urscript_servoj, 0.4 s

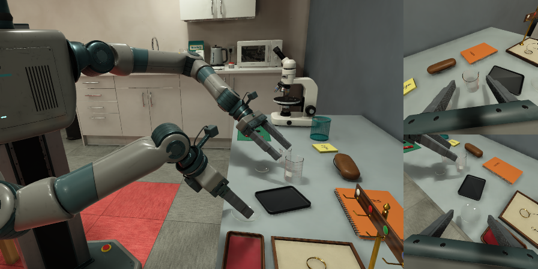R joints 54 -8 -59 75 -134 69 -4, 639 288 63, 22 59 -77, 93 -36 0, 103. L joints 12 84 -33 111 -155 34 67, 621 583 98, 80 10 -59, 12 -99 0, 93. Torso joints 659. Camera 977 -181 466, -65 68 -35, 73 68 -4
servoj([0.9404, -0.1381, -1.0323, 1.3160, -2.3330, 1.2112, -0.0710]) # right
rq_move(50) # right
servoj([0.2057, 1.4717, -0.5760, 1.9436, -2.7010, 0.5970, 1.1609]) # left
rq_move(70) # left
set_torso([0.659])

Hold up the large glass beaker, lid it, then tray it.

servoj([0.9309, -0.1967, -1.0492, 1.1730, -2.3426, 1.1240, -0.1273]) # right
servoj([0.3125, 1.3138, -0.6580, 1.7839, -2.6972, 0.5742, 1.0292]) # left
